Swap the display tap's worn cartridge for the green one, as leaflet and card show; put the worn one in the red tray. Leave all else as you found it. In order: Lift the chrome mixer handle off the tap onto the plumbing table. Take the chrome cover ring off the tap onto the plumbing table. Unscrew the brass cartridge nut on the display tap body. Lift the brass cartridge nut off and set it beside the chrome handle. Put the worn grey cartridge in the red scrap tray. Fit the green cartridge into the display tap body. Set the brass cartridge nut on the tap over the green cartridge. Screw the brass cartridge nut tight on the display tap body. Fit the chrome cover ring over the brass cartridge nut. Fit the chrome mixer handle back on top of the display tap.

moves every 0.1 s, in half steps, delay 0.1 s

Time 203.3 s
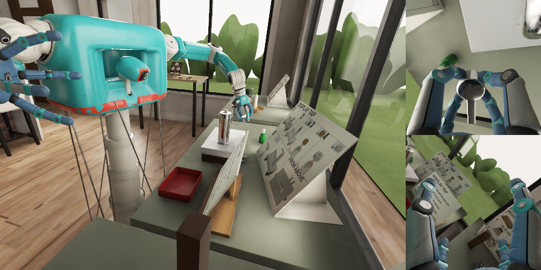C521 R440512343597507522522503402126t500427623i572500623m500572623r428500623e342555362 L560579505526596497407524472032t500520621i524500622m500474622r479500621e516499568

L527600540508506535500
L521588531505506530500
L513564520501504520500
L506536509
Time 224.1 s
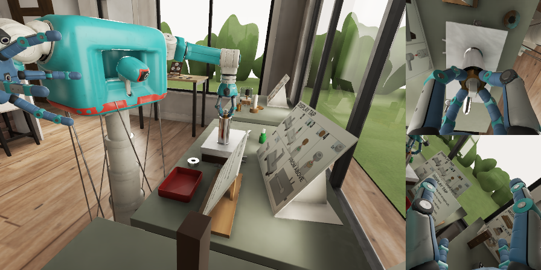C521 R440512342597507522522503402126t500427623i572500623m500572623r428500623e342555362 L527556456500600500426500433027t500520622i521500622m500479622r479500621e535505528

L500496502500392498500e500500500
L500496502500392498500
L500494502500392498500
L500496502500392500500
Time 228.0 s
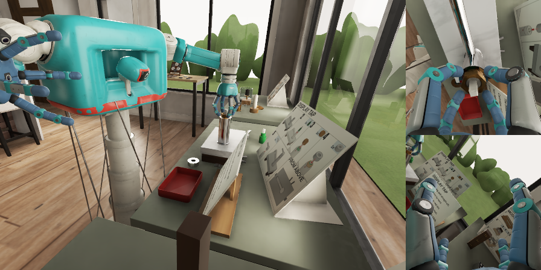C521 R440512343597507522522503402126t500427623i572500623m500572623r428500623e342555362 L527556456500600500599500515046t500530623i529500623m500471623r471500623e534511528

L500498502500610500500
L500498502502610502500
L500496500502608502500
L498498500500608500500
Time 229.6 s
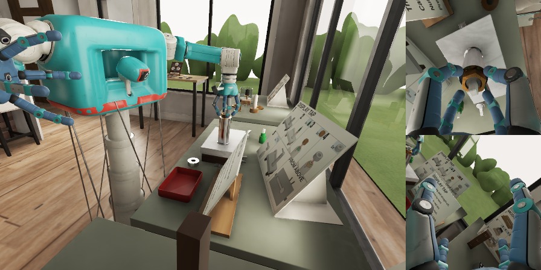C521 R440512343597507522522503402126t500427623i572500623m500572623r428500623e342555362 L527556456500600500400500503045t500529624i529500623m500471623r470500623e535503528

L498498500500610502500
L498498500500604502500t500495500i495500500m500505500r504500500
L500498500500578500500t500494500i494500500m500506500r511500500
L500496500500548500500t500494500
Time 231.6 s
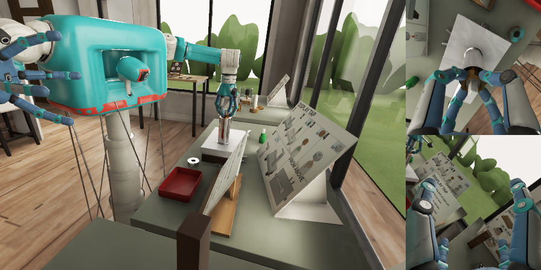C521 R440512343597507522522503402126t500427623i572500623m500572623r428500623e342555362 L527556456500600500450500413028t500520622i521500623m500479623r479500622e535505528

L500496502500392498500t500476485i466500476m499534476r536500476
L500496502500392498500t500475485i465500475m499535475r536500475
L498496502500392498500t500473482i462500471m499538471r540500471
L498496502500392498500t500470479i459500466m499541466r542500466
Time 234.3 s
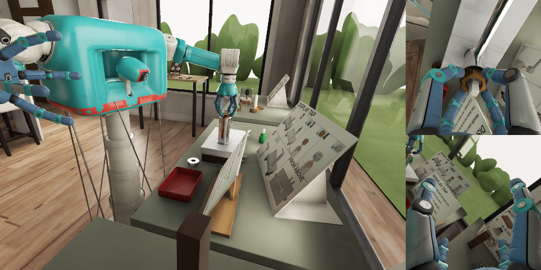C521 R440512343597507522522503402126t500427623i572500623m500572623r428500623e342555362 L527556456500600500566500575041t500527623i527500623m500473623r473500623e533513527

L500496502502602500500
L498496502502606500500
L498498500500606502500
L498498500500606502500
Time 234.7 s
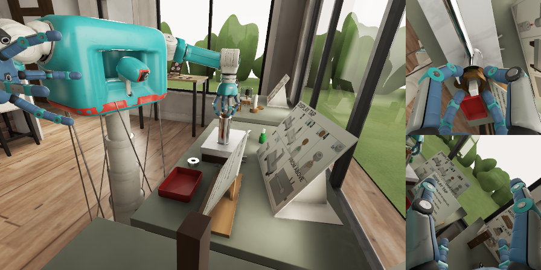C521 R440512343597507522522503402126t500427623i572500623m500572623r428500623e342555362 L527555456500600500600500507046t500530623i529500623m500471623r470500623e534510528

L500498500500606500500
L500496500500606500500
L500498502500606500500
L498498502500606502500
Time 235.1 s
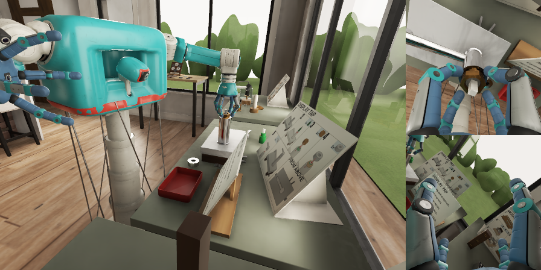C521 R440512343597507522522503402126t500427623i572500623m500572623r428500623e342555362 L527555456500600500574500433046t500530623i529500623m500470623r470500623e534508528

L498496500502606502500
L500496500500606500500
L500498500500608500500
L498498502500606500500
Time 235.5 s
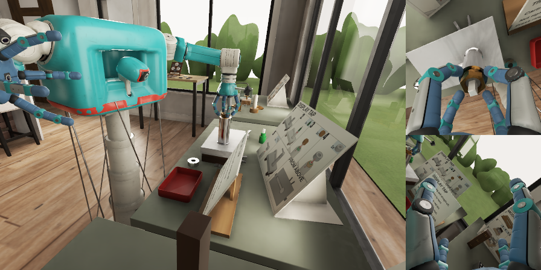C521 R440512342597507522522503402126t500427623i572500623m500572623r428500623e342555362 L527555456500600500502500400046t500530623i529500623m500470623r470500623e534506528

L498498500500606502500
L500498500500606502500
L500498500500606500500
L500498502500606500500
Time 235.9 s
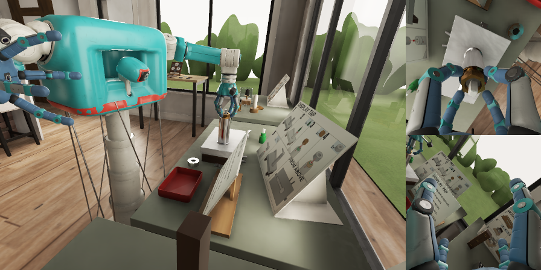C521 R440512342597507522522503402126t500427623i572500623m500572623r428500623e342555362 L527556456500600500429500430046t500530623i529500623m500470623r470500623e535504528

L498498500500606500500
L498496500502606502500
L498496500502608502500
L500498500500602500500t500497500i496500500m500504500r504500500
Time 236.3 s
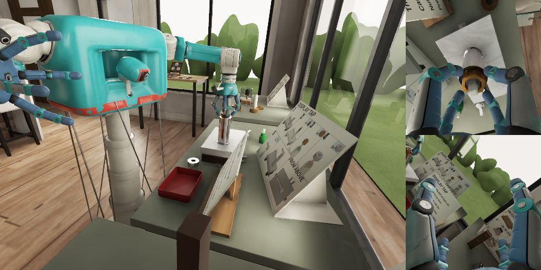C521 R440512343597507522522503402126t500427623i572500623m500572623r428500623e342555362 L527555456500600500400500503046t500530623i529500623m500470623r470500623e535503528

L500498502500576500500t500489500i489500500m500511500r511500500
L498498502500548500500t500492497i487500495m500513496r513500496
L498498500500522500500t500499500i497500500m500502500r502500500
L500498500500504500500t500498499i496500499m500504499r503500499
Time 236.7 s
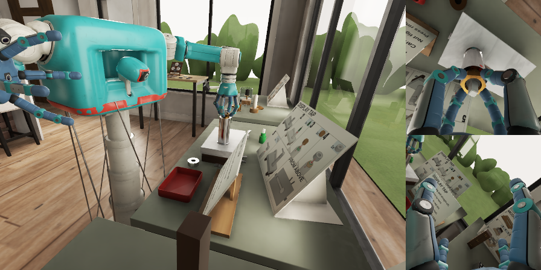C521 R440512343597507522522503402126t500427623i572500623m500572623r428500623e342555362 L527556456500600500414500551033t500523622i522500623m500477623r478500622e535502528

L498496500500486500500t500483493i477500489m500523489r522500489
L498496500500464500500t500471483i462500473m500538474r538500474
L500498500500430500500t500467477i457500463m500543463r543500464
L498496500500400500500m500542464
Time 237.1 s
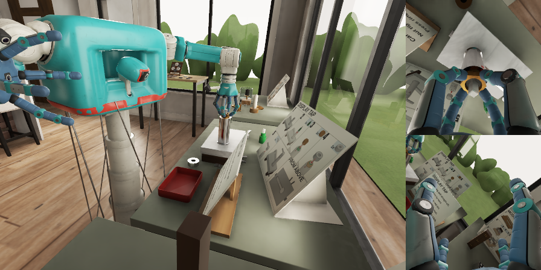C521 R440512343597507522522503402126t500427623i572500623m500572623r428500623e342555362 L527556456500600500406500533029t500522622i521500622m500479622r479500622e535502528

L498496500498388498500r541500465
L498496500498386498500t500469478
L498496500500384498500
L498496500500384500500
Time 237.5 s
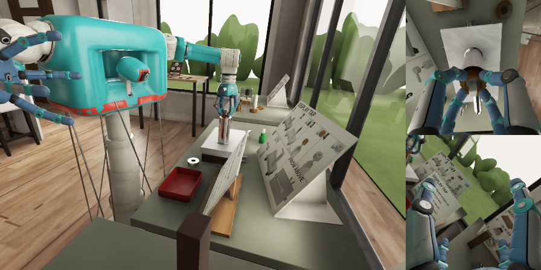C521 R440512343597507522522503402126t500427623i572500623m500572623r428500623e342555362 L527556456500600500413500452029t500521622i520500622m500479622r479500622e535504528

L498496500500384500500
L498496500500384498500
L498496500500384498500e500500498
L498496500498384498500
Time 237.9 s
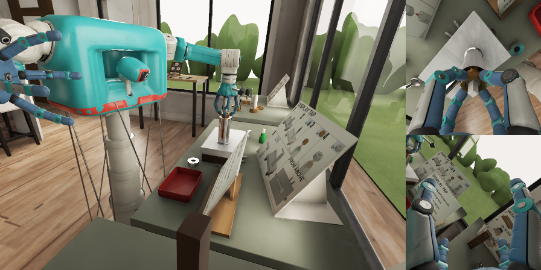C521 R440512343597507522522503402126t500427623i572500623m500572623r428500623e342555362 L527556456500600500482500402029t500521622i520500622m500479622r480500622e535506528

L498496500500384498500
L498496500500384498500
L498496500500384498500
L498496500500384498500
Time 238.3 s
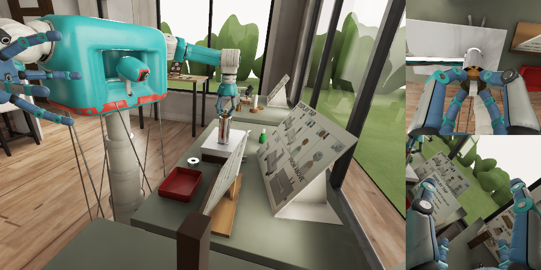C521 R440512342597507522522503402126t500427623i572500623m500572623r428500623e342555362 L527556456500600500564500423029t500521622i520500622m500479622r480500622e534507528

L498496500500384498500
L498496500500384498500
L498498500500386500500
L500498500498386500500
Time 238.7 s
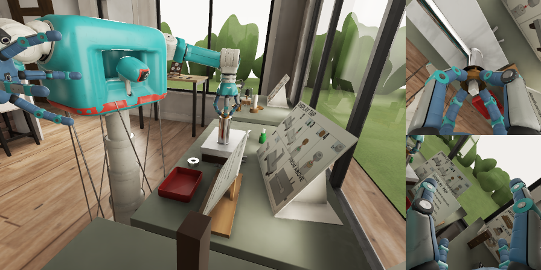C521 R440512343597507522522503402126t500427623i572500623m500572623r428500623e342555362 L527555456500600500600500501029t500521622i520500622m500479622r480500622e534509528

L498496500500384498500
L498492500500388498500
L498492500500414500500
L498492500500444500500
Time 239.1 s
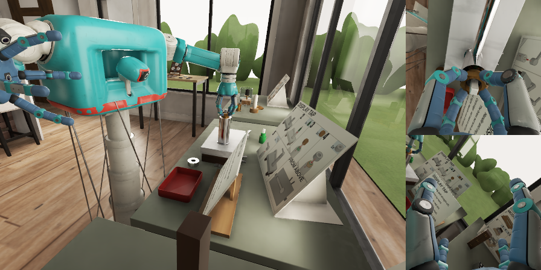C521 R440512343597507522522503402126t500427623i572500623m500572623r428500623e342555362 L527555456500600500566500575029t500521622i520500622m500479622r479500622e533512527

L500494500500472500500
hold
L500496502500498500500
hold
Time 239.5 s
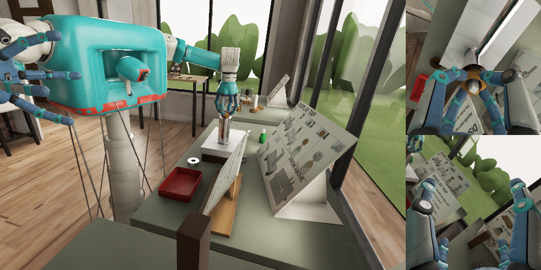C521 R440512343597507522522503402126t500427623i572500623m500572623r428500623e342555362 L527554456500600500551500586029t500521622i520500622m500479622r479500622e533512527

hold
L498498500
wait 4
L500490500
L500480500
L500470500
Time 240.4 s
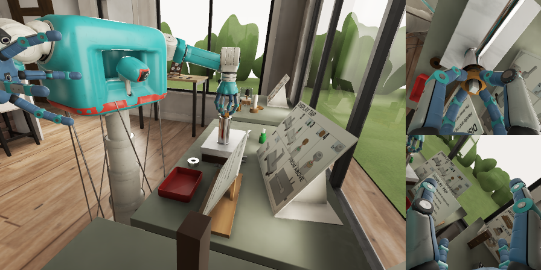C521 R440512343597507522522503402126t500427623i572500623m500572623r428500623e342555362 L527554456500600500551500586029t500521622i520500622m500479622r479500622e533512527

L498466500e507470503
L498464502e508454501
L501464506500502498500e505462507
L507468533492508491500
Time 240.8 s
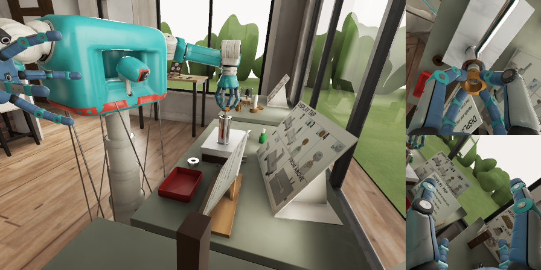C521 R440512343597507522522503402126t500427623i572500623m500572623r428500623e342555362 L527547456500600500551500586029t500521622i520500622m500479622r479500622e535506527

L516474564487516480500
L525494593487524470500
L530516609490530463500e442476641
L528534613498534462500
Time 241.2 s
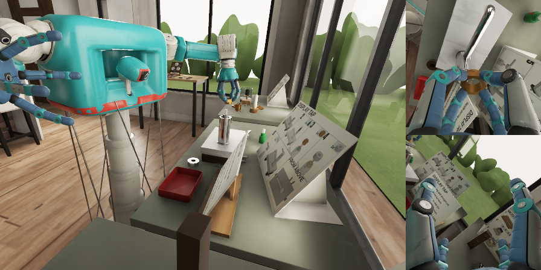C521 R440512343597507522522503402126t500427623i572500623m500572623r428500623e342555362 L531543469514599492561498580029t500521622i520500622m500479622r480500622e531499544

L527548607508538464500
L526562597518540473500
L524576587523540480500
L525586579525540492500
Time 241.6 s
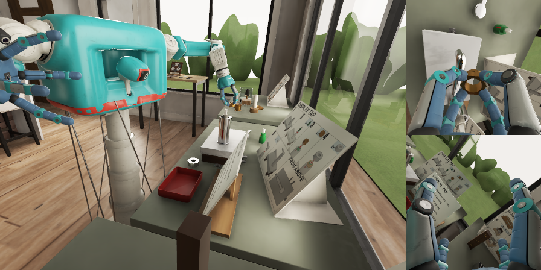C521 R440512343597507522522503402126t500427623i572500623m500572623r428500623e342555362 L538554492536593489578477559029t500521622i520500622m500479622r480500622e515491569

L522592573527538504500
L521596569527538516500
L521596568523538527500
L521596569518536536500
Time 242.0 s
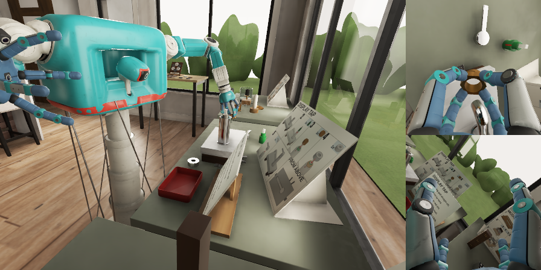C521 R440512343597507522522503402126t500427623i572500623m500572623r428500623e342555362 L543575508532595496591470528029t500521622i520500622m500479622r480500622e510492574

L521594566512532539500
L517586552505526534500
L512572539502518524500
L505546521500510512500e510528486
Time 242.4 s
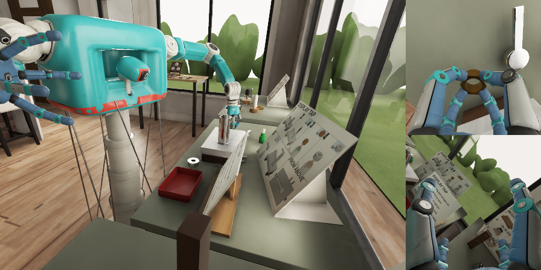C521 R440512343597507522522503402126t500427623i572500623m500572623r428500623e342555362 L547596522506600500600494503029t500521622i520500622m500479622r480500622e512501572

L501524506
hold
Lt500470479r541501466
L500504500
